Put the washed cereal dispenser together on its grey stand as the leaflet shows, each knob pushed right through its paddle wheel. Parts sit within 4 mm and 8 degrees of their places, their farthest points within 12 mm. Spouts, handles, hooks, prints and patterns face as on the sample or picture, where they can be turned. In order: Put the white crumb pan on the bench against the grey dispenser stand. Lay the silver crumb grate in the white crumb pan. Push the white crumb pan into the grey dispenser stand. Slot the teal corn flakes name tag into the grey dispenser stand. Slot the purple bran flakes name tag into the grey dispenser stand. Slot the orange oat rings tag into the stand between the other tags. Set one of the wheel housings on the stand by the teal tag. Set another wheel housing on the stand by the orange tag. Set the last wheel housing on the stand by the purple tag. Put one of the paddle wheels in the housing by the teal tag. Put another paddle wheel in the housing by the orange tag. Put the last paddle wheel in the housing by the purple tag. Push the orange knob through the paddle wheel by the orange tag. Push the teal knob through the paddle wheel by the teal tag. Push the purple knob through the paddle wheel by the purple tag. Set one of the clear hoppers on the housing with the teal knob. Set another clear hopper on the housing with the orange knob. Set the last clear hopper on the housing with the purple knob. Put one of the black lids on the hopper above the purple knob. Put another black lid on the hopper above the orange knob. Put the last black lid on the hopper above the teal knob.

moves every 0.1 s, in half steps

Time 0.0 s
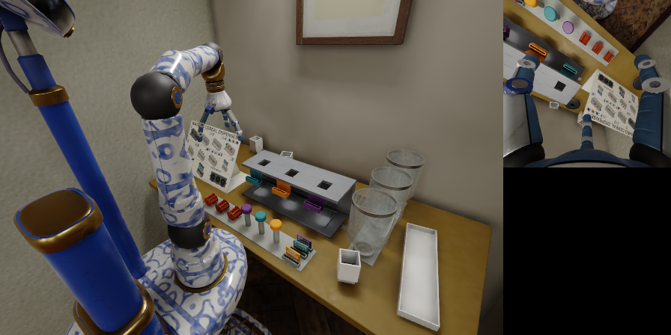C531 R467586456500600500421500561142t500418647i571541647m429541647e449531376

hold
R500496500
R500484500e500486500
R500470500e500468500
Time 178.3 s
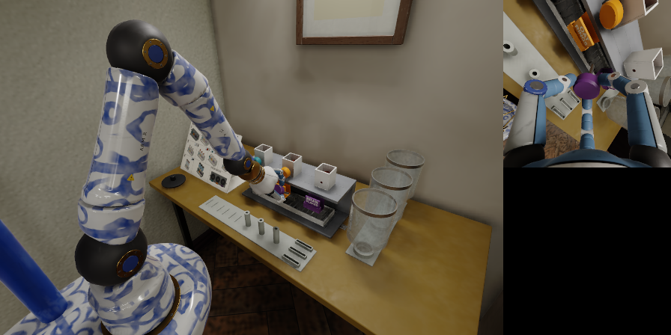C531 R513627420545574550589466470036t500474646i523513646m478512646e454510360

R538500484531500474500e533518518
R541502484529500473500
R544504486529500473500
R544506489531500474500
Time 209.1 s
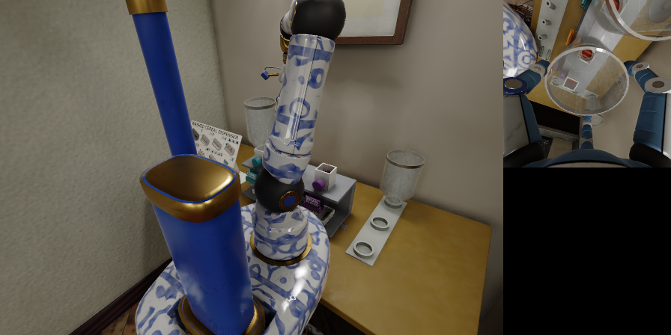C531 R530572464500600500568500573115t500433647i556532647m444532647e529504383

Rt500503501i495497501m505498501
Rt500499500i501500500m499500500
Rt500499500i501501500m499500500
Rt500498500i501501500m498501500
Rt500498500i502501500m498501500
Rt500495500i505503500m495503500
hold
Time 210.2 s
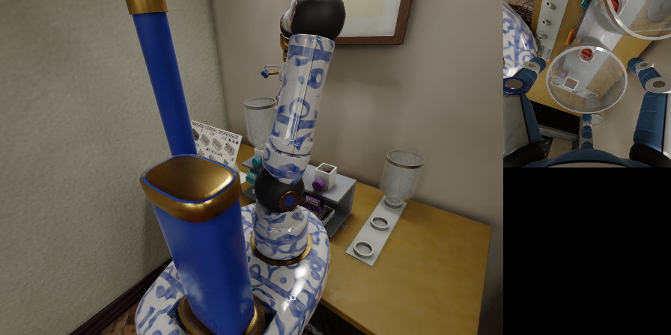C531 R530569464500600500568500573131t500426647i563537647m436537647e529504383

R508462497m497502500
R518456495
R544460489t500499500
R570474484
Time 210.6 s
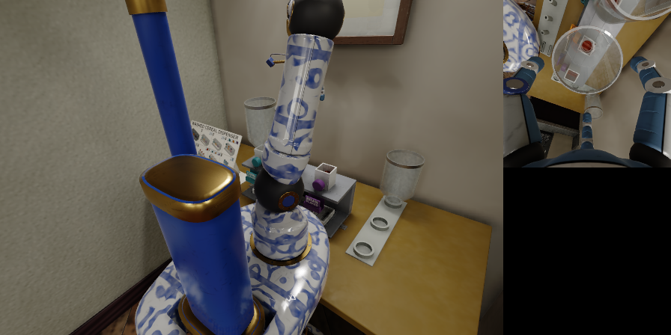C531 R537561462500600500568500573137t500424647i566538647m434538647e528503382

R590496480e532506492
R599516483
R600534484500498500500
R597546487
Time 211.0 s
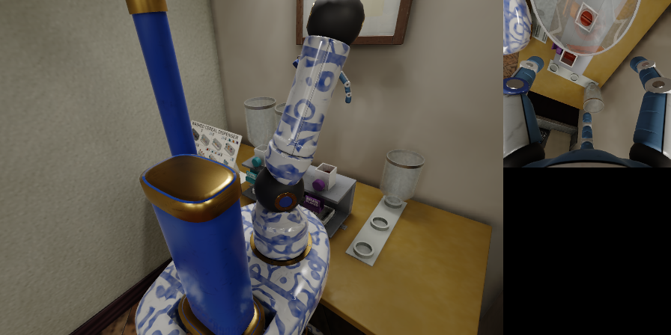C531 R555564459500600500567500574137t500423647i566538647m434538647e536505380

R594554490
R592558493
R589558493
R589558493
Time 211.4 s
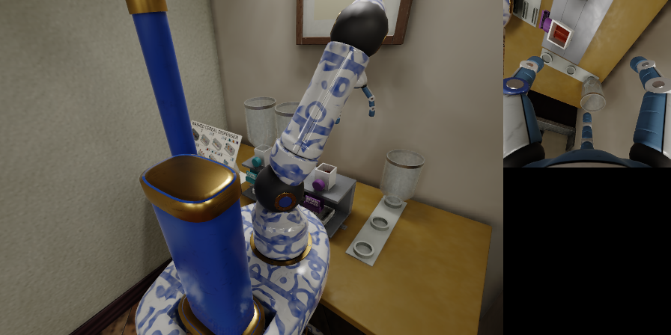C531 R576577457499600500567501574137t500423647i566538647m434538647e547510381

R592558493e558536505
R592560493e560540507
R590560492e555542508
R589558493e551544510
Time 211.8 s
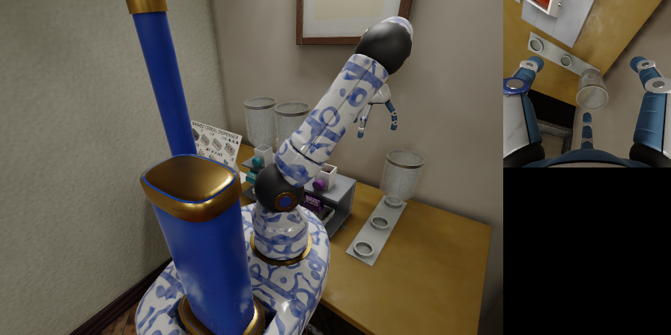C531 R598592454499600499567501574137t500423647i566538647m434538647e560519383

R590558494e551548513
R590560494e549552516
R589560493500502497500e546556516
R588558495
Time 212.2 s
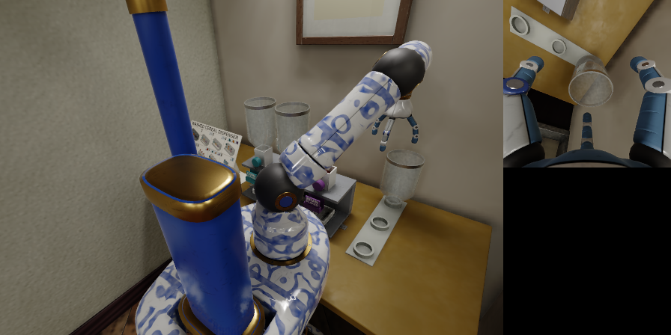C531 R618605453499600499568501574137t500423647i566538647m434538647e571531386

R582556495
R571552495
R549540497
R531526499501500499500
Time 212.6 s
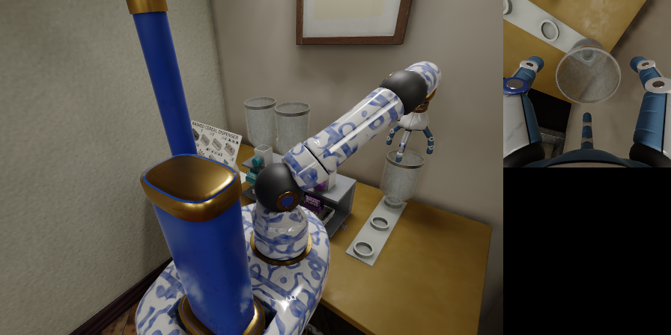C531 R630615452500600499568501574137t500423647i566538647m434538647e578543390

R514510500
hold
hold
hold
hold
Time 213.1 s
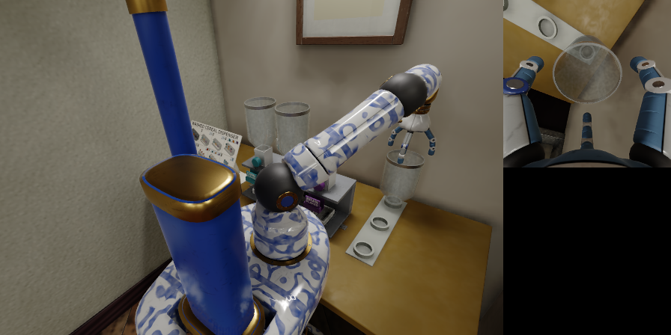C531 R632616451500600500568500574137t500423647i566538647m434538647e579545391

hold
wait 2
R499516501t500505500i496498500m504498500
R499532501
R501536501t500505500i496498500m504498500
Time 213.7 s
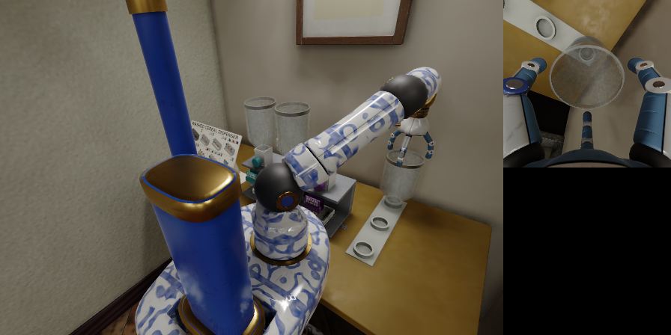C531 R632621452500600499568500574129t500428647i562536647m437536647e579545391

R500530500i496498500m503498500
R500516500t500502500i496498500m503498500
Rt500502500i496498500m503498500
R500500500t500503500i496498500m503498500
Rt500503500i496497500m504498500
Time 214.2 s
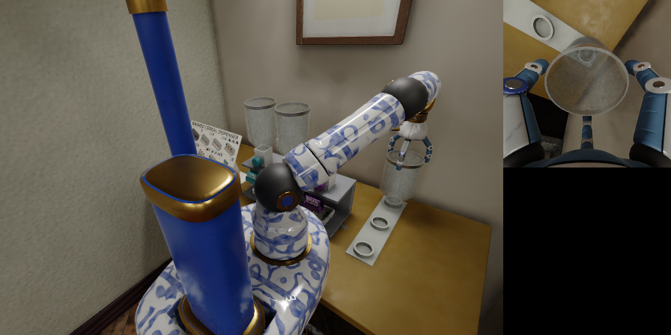C531 R632624452500600500568500574119t500431647i557534647m442534647e580547391

Rt500503500i496497500m504498500
Rt500499500i500499500m499500500
Rt500505501i493496501m506496501
Rt500511501i485492501m514492501
Rt500516501i480489501m520489501
Ri481489501
Rt500514501
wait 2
R500492500m518489501
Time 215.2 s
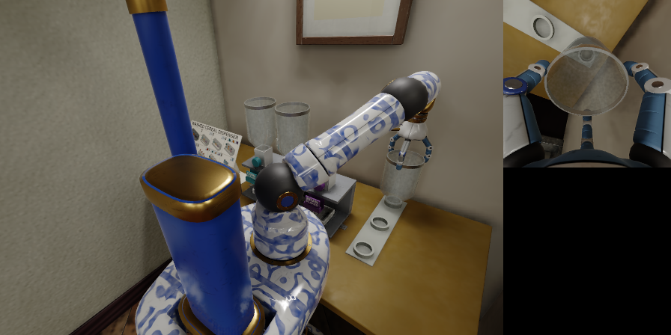C531 R632624452500600499568500574115t500433647i555532647m444533647e580547391

R500482500
R499472499
R496464499
R490454499499500501500
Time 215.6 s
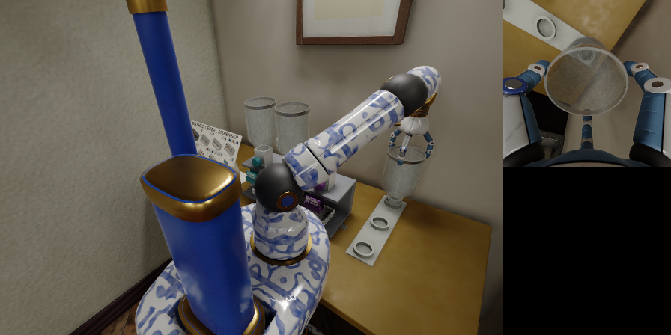C531 R631618452500600499568500574115t500433647i555532647m443532647e579545391

R480446498496500504500
R463434498489500509500e486486515
R448426497481500518500
R440426496474500522500
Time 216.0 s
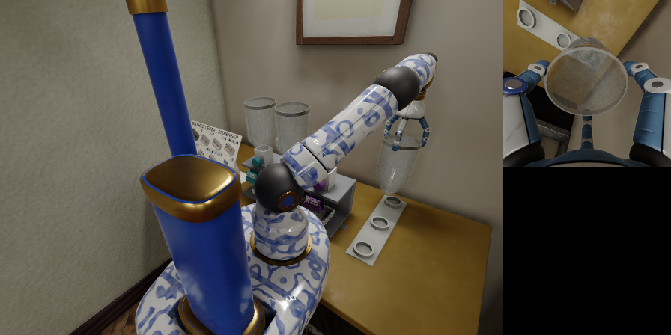C531 R624606451493599492567511573115t500433647i555532647m443532647e576542394

R436432495471500525500
R429430494474500525500
R422426492477500522500
R418422491483500515500
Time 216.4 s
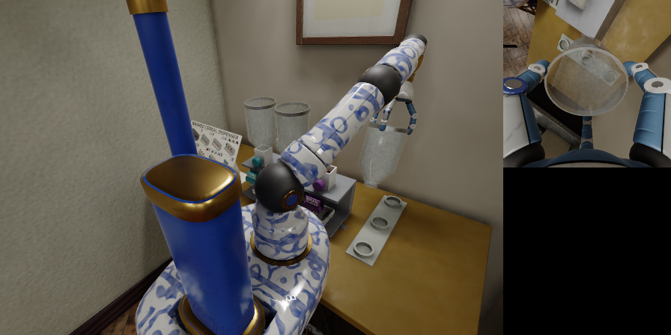C531 R606588449476593473563536569115t500433647i555532647m443533647e571542404

R416424490e460432479
R415424486503500497500e449408449
R412426483512500490500
R410428481521500484500
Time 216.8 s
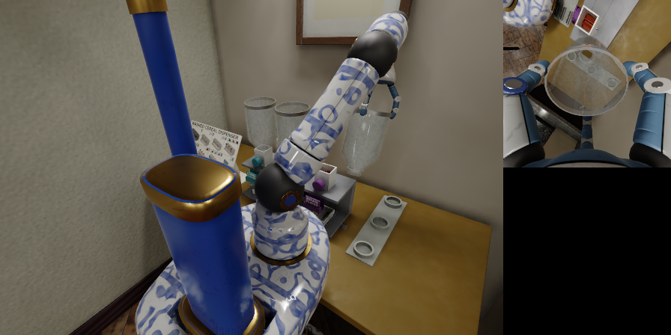C531 R588572447481596478564529571115t500433647i555532647m443533647e560523394

R407432482526502478500
R407444479528502477500
R406458477526500478500
R407480476519500485500
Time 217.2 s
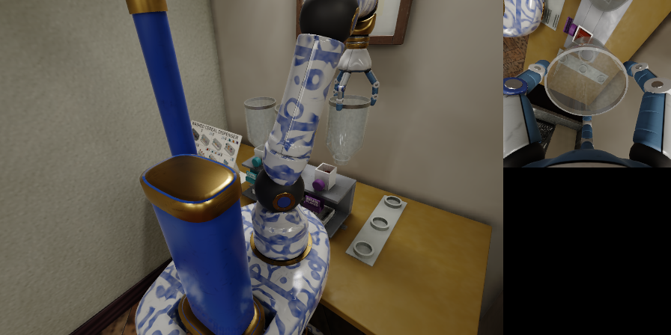C531 R568562443498600498567503574115t500433647i555532647m443533647e532503376

R414500477510500493500
R439508483
R463506487
R484502493
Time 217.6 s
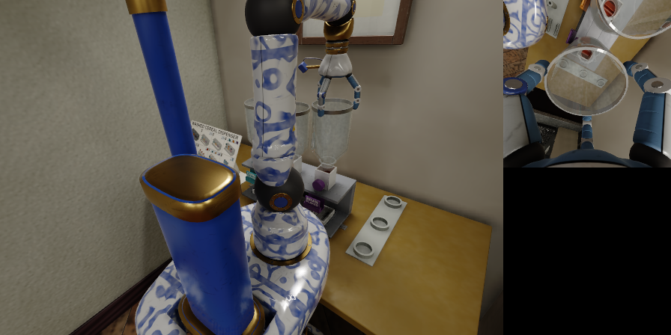C531 R557563440501600500567499574115t500433647i555532647m443533647e509500374

hold
R501498499
hold
R499498499
hold
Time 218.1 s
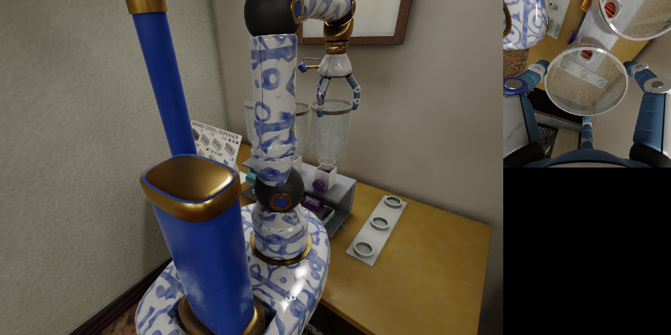C531 R556564440500600500567500574115t500433647i555532647m443533647e508500374

hold
hold
R500506500
R499514501
R499516501
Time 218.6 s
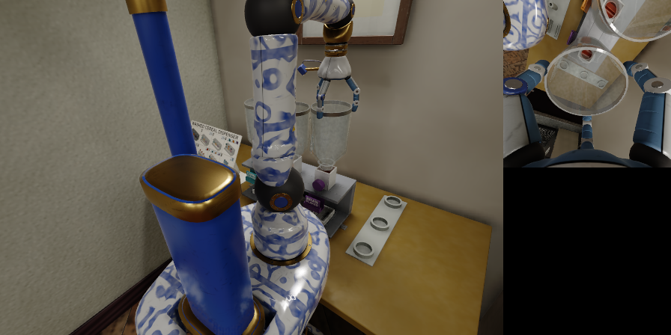C531 R556565440500600500567500574115t500433647i555532647m443533647e509500374

R500516500
R501518499
R500518500
R500514500
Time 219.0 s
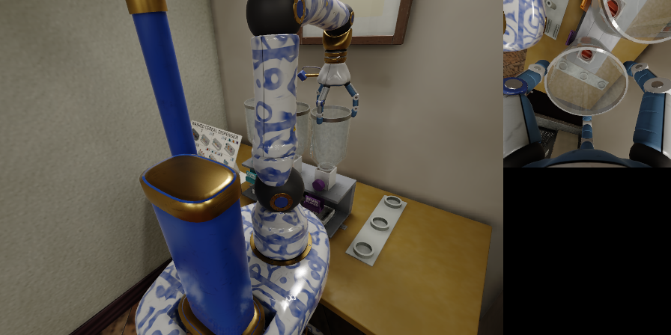C531 R556570440500600500567500574115t500433647i555532647m443533647e509500374

R500508500
R500504500
R500500500
hold
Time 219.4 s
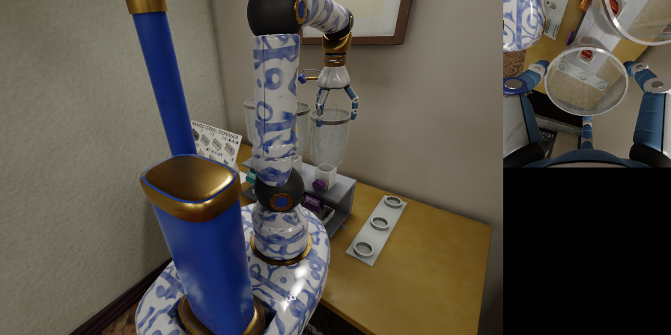C531 R556571440500600500567500574115t500433647i555532647m443533647e510500374

hold
Rt500507501i491494501m509494501
Rt500500501i500500501m500500501
Rt500499500i501500500m499500500
Rt500499500i501501500m499501500
Rt500498500i501501500m499501500
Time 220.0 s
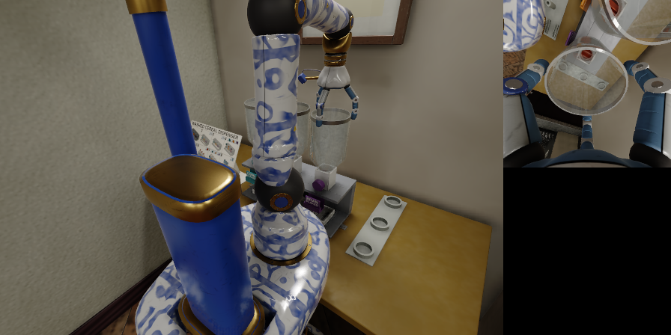C531 R556571440500600500567500574119t500431647i557533647m442534647e510500374

Rt500497500i502501500m498501500
Rt500495500i506503500m495503500
Rm496502500
Rt500498500
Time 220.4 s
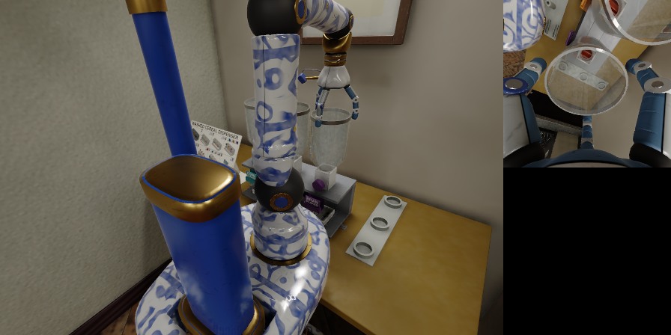C531 R556571440500600500567500574129t500426647i562536647m438536647e510500374

hold
R500496500t500501500
R500482500
R500470500
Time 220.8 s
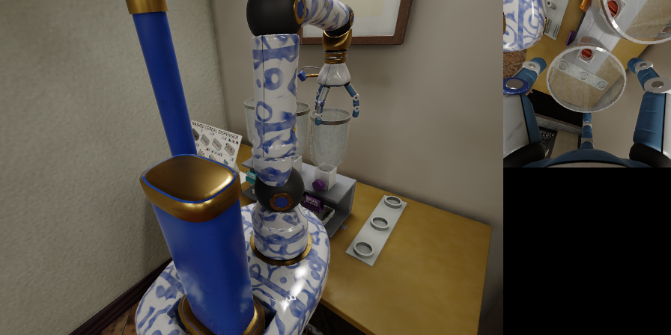C531 R556570440500600500567500574130t500427647i563536647m437536647e509500374

R500468500
R501472499
R501482499500502500500
R500494500
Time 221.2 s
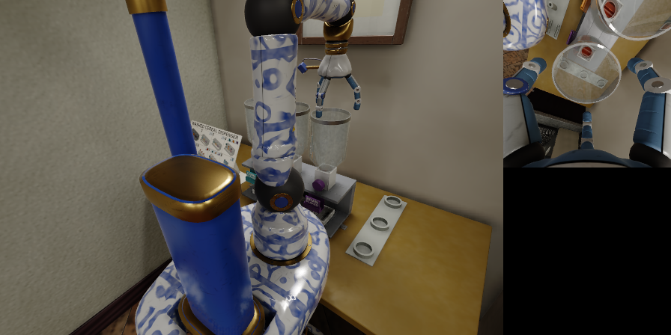C531 R556564440500600500568500573130t500427647i563536647m437536647e509500374

R500500500500500500500
hold
R497498500t500503499i499499499m501499499
R482490499t500508499i494497499m506496499
R463482498t500511500i491495500m510495500
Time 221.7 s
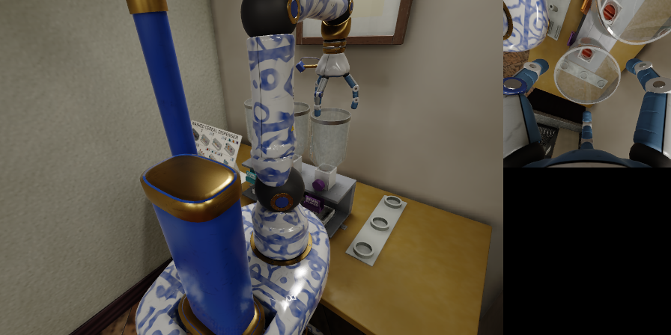C531 R554562440500600500568500574121t500432646i559534647m441534646e507500374

R433478498496500504500t500510500i490494500m511494500
R409478497492500509500t500507500i490494500m511494500e452504501
R397486499483500515500t500505500i490494500m510494500e473504502
R391500502478500520500t500504500i490494500m510494500e507500504
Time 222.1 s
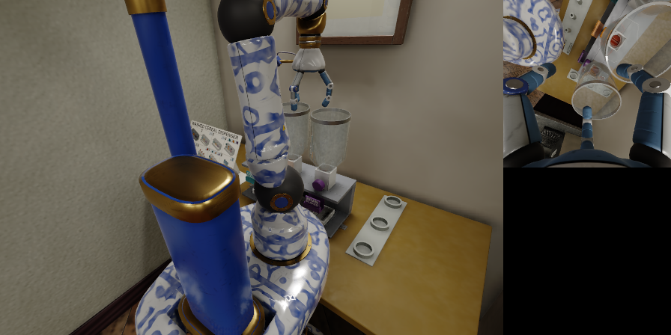C531 R533559440493599492567511573096t500441647i548527647m453527647e498500374

R395516503477500525500t500506500i490494500m511494500
R401532506477500525500t500507500i490494500m510494500
R410552511478500520500t500509500i490494500m510494500
R421568517482500519500t500509500i490494500m510494500
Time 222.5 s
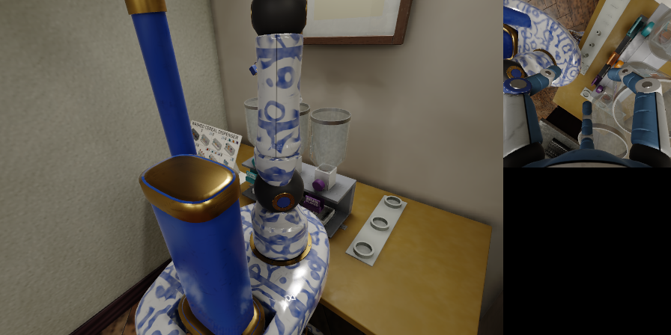C531 R513568441478595476564533569072t500450647i536521647m465520647e511500375

R430580522488500513500t500510500i489494500m510494500
R434588526493500507500t500512500i495497500m504497500
R436590530501500501500t500512500i495497500m504497500
R443590534508500497500t500512500i497498500m503499500
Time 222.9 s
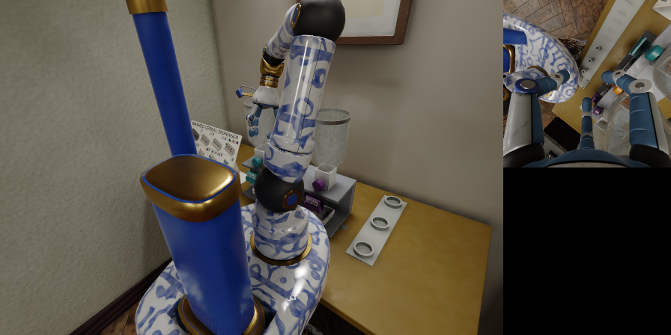C531 R499587447475593472563538568052t500464647i528516647m472516647e530505387

R446590537515500490500t500502500i494497499m506497499
R446590540521500484500t500501500i498499500m501499500
R445590538525500482500t500502499i497499499m502499499
R446590537526500481500t500508498i493496498m506496498e476516552
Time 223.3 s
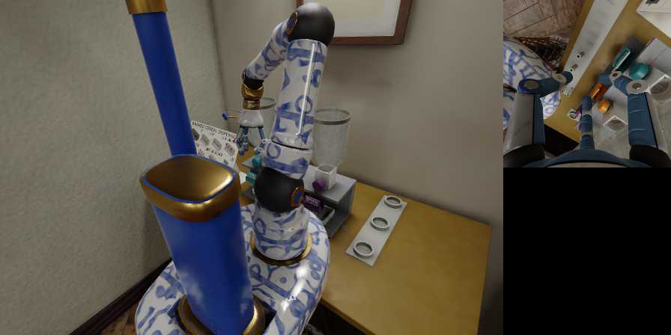C531 R488606456487598484566520572044t500468646i525514646m475514646e529509399

R447588538526500481500t500501500i501500500m500501500e468520558
R447588541526500481500t500503500i497498499m504498499e457524561
R450584538519500485500t500499501i505503501m496502501
R456574532513500493500i503502501
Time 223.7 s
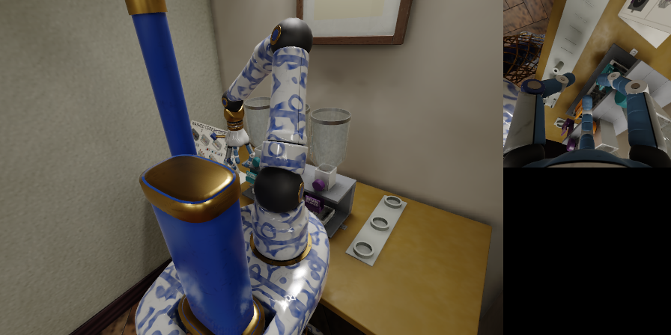C531 R477625464500600498568501574040t500471646i524514646m477513646e521515413

R468556525m496502501
R481534515
R492516506
hold
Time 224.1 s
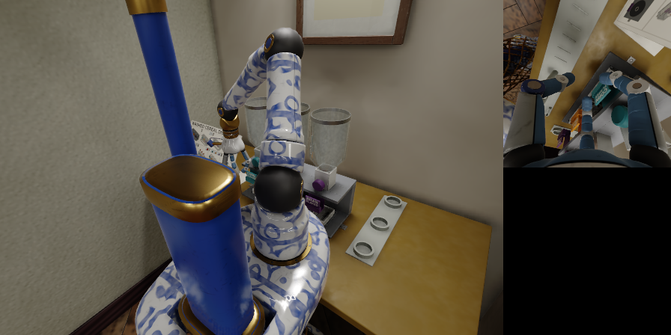C531 R474632467500600500568500574044t500470646i526515647m474515646e518519420

hold
R500500500
hold
B500503500
B500509500
B501517500
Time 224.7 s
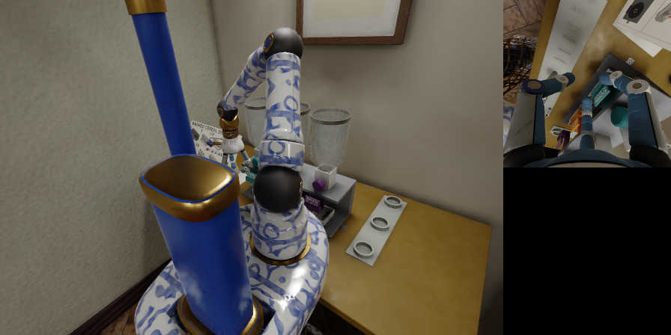C531 R473632468500600500568500574044t500470646i526515647m474515646e516519421

B501523500
B501529500
B501534500
B501538500
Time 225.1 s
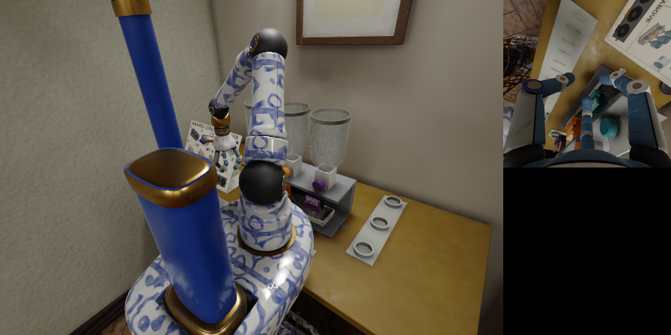C531 R463632476500600500568500574044t500470646i526515647m474515646e507519429

B501542500
B501545500
B501547499
B501548499
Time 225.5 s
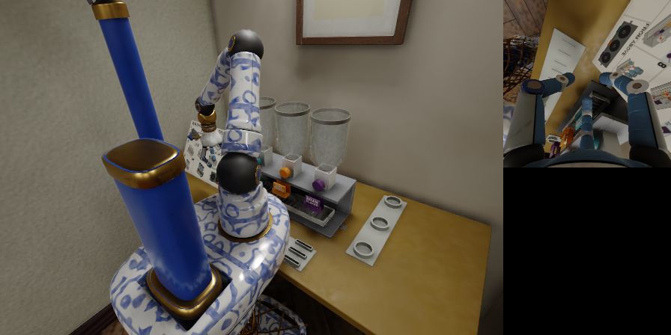C531 R448632488500600500568500574044t500470646i526515647m474515646e492519441

B501547500
B501546500
B502544500
B502542500
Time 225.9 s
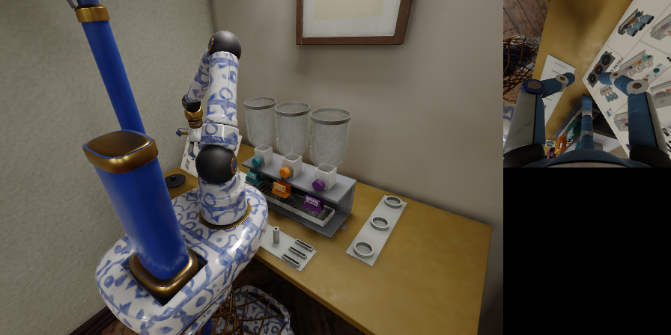C531 R432632501500600500568500574044t500470646i526515647m474515646e476519454

B501538500
B500532500
B501527500
B501521500
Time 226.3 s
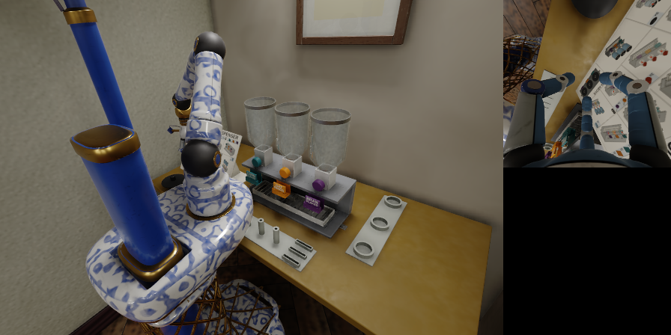C531 R421632510500600500568499574044t500470646i526515647m474515646e465519463

B500515500
B500508500
hold
hold
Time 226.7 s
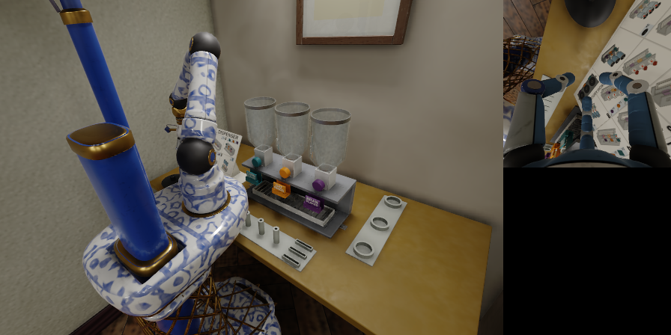C531 R418632513500600500568500574044t500470646i526515647m474515646e462519466

hold
hold
hold
hold
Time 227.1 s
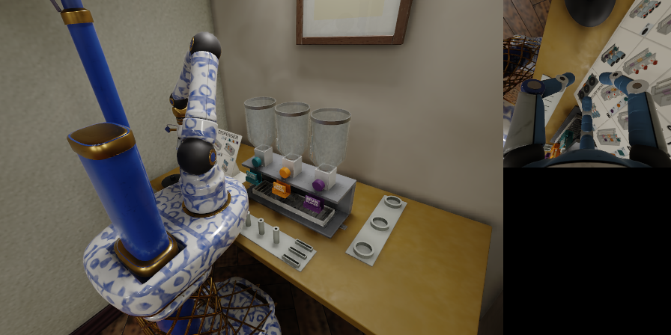C531 R418632513500600500568500574044t500470646i526515647m474515646e462519466

R489510503
R475522506
R455538513
R440552517
